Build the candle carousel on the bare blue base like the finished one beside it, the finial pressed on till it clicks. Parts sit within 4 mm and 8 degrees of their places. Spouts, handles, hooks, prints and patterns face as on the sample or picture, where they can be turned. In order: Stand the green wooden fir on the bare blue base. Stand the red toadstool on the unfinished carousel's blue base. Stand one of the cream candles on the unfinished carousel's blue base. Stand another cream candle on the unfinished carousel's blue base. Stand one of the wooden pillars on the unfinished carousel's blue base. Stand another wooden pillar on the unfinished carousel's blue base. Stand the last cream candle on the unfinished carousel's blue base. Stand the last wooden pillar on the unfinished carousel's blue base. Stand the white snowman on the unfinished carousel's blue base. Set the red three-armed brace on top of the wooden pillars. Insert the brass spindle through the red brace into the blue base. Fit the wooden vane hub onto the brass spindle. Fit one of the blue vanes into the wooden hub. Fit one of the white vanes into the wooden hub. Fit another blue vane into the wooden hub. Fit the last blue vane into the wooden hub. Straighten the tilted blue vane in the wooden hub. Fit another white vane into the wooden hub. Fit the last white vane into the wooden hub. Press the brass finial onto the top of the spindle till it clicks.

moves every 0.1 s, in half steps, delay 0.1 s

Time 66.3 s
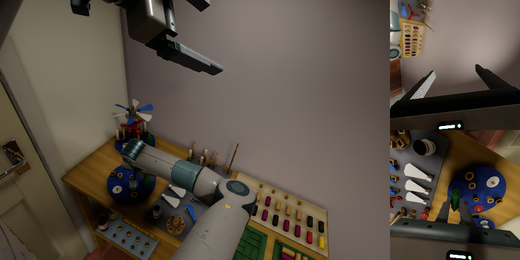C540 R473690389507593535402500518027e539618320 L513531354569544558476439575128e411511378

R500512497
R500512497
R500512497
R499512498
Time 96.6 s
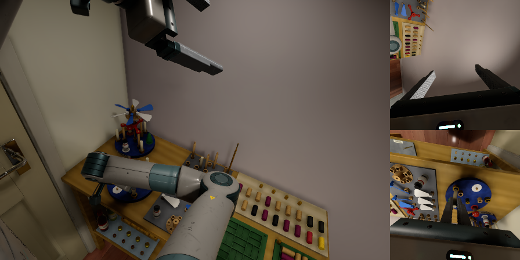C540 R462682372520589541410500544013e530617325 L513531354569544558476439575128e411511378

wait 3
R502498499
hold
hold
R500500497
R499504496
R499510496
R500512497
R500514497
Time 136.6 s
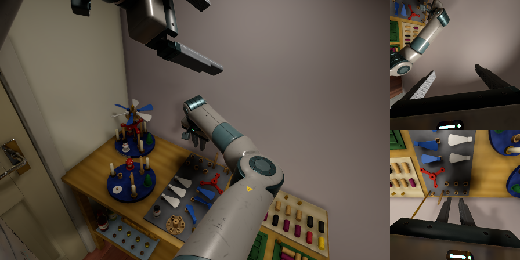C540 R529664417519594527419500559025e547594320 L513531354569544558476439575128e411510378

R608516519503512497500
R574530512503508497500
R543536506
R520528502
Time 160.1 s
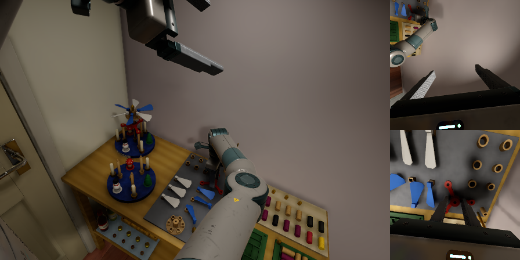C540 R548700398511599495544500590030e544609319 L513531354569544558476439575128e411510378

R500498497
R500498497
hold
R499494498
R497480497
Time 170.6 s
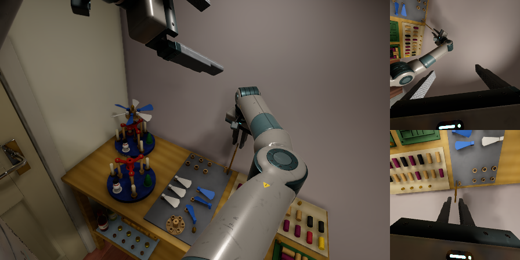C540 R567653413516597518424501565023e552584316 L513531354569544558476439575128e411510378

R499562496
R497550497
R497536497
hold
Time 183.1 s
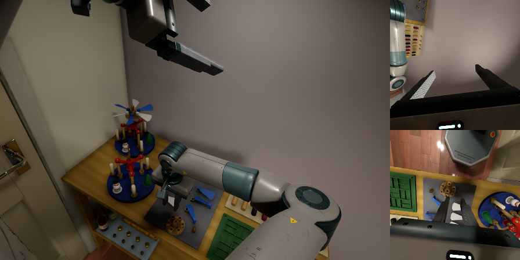C540 R502680350501600503410500543035e568594299 L513531354569544558476439575128e411510378

R521558478
R508536488
hold
R499506498
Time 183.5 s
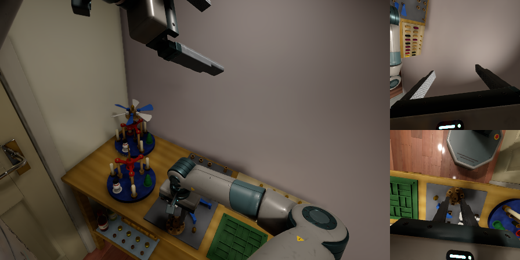C540 R507690345500600501410500543035e571600294 L513531354569544558476439575128e411510378

hold
hold
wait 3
R496498501
hold
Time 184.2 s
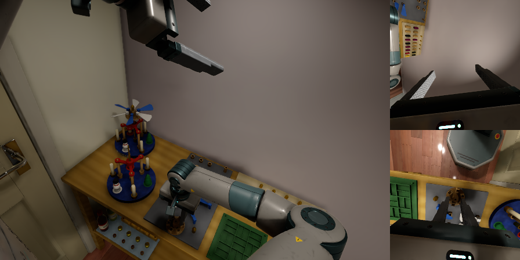C540 R507691345500600500410500543035e571601294 L513531354569544558476439575128e411510378

hold
hold
hold
R499508498
R499516498498498501500
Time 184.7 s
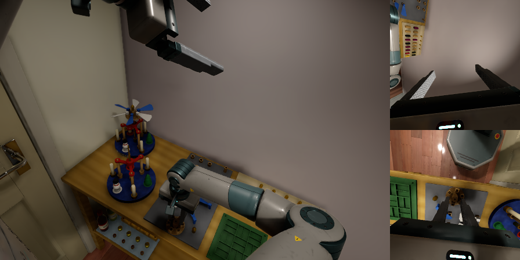C540 R507691345500600500410500543035e571601294 L513531354569544558476439575128e411510378

R499526498
R497532500
R499530498
R499526498
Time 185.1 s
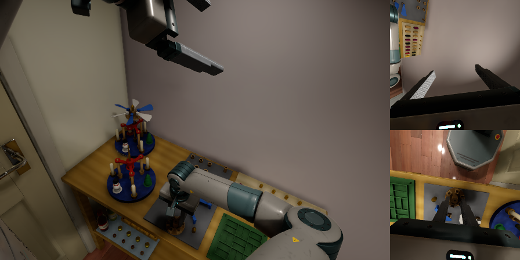C540 R507694345499600500410500543035e570603294 L513531354569544558476439575128e411510378

hold
hold
hold
hold
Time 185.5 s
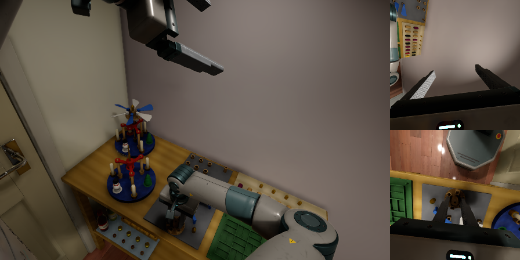C540 R507698345499600500410500543035e570606294 L513531354569544558476439575128e411510378

hold
hold
hold
R499498498500500500466
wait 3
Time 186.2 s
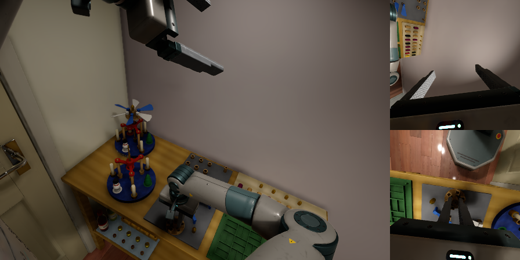C540 R507698345499600500410500543020e570606294 L513531354569544558476439575128e411510378

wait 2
R497488500
R497470500
R491444508500498500500
R481416521500494500500
R466398540499488498500e477434544
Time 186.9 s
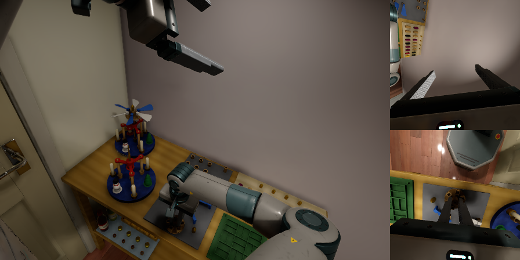C540 R507694345499600500410499543020e570603294 L513531354569544558476439575128e411510378

R449390561499484498500e461430563
R438394576499482498500e445432575
R428398586500480500500e435440578
R425400592500480500500e426442580 Le500506503
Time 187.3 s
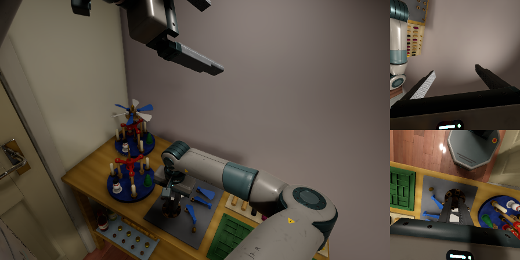C540 R500679354500600499407500536020e565593303 L513531354568544558476439575128e411510378

R423402593500480500500
R422404594500480500500
R422402594503478500500
R422402594503478500500
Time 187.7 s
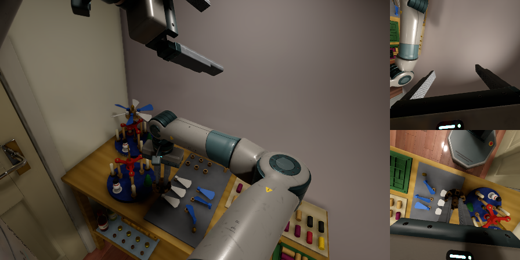C540 R489663368500600499403500525020e553584315 L513531354568544558476439575128e411510378

R422404591503478500500
R423404593500480500500
R423406593500480500500
R427416587501482502500
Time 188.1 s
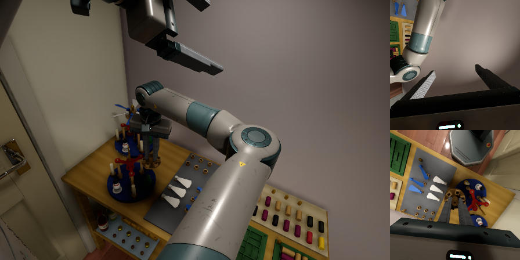C540 R477648384500600499401500514020e538576325 L513531354568544558476439575128e411510378

R433436580503484500500
R448466560503488500500
R466498538
R482516519
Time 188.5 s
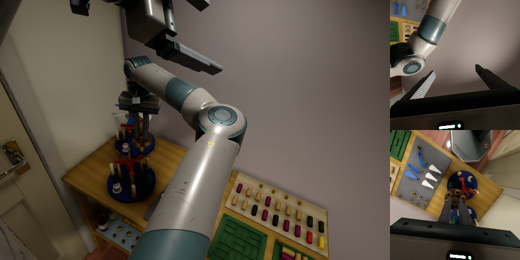C540 R466638397500600499400500505020e521571333 L512531355569544558476439575128e411510378

hold
hold
hold
hold
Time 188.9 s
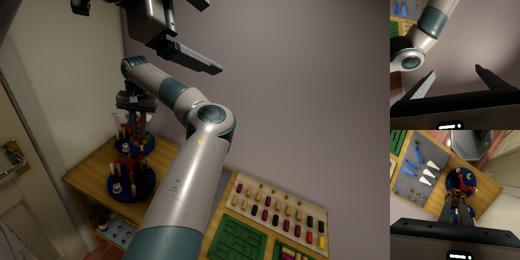C540 R464640400500600499400500503020e518573334 L513531354569544558476439575128e411510378

hold
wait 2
R502498496
hold
R503498495
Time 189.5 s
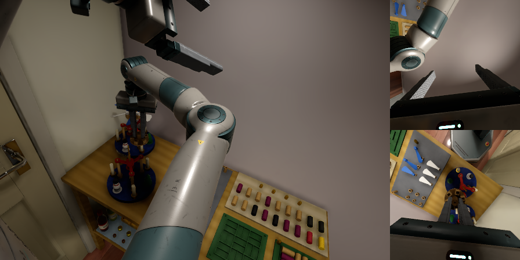C540 R464640400500600499400500503020e518573334 L513531355569544558476439575128e411510378

R503498495
R503498495
hold
hold
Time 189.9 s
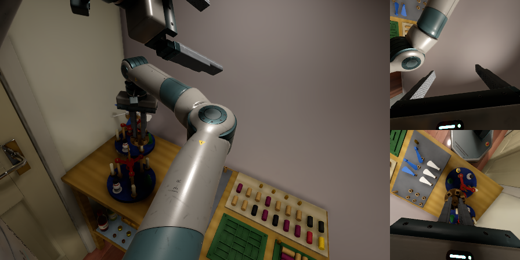C540 R464640400500600499400500503020e518573334 L513531354569544558476439575128e411510378

hold
R494498489
R485498484
R473498476
R466498471
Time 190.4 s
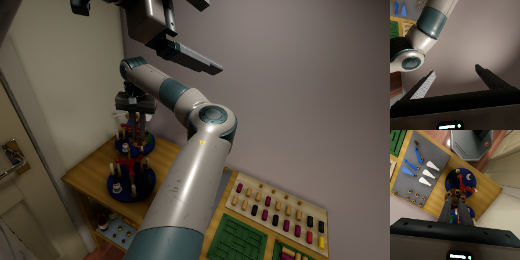C540 R463640398500600499400500504020e518573334 L513531355569544558476439575128e411510378

R462498466
R464500468
R470500473
R477500478
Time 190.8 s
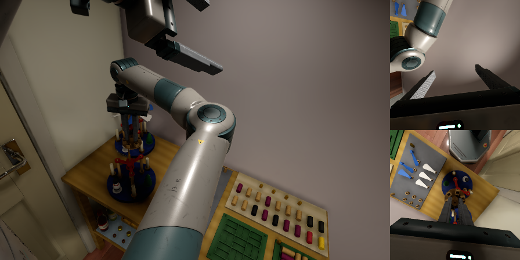C540 R457640394500600500400500503020e518573334 L512531354569544558476439575128e411510378

R486498486
hold
hold
R499498496
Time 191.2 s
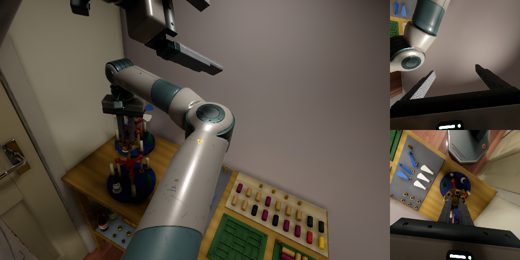C540 R455640392500600499400500503020e517573334 L513531354569544558476439575128e411510378

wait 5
R499498498
hold
hold
hold
hold
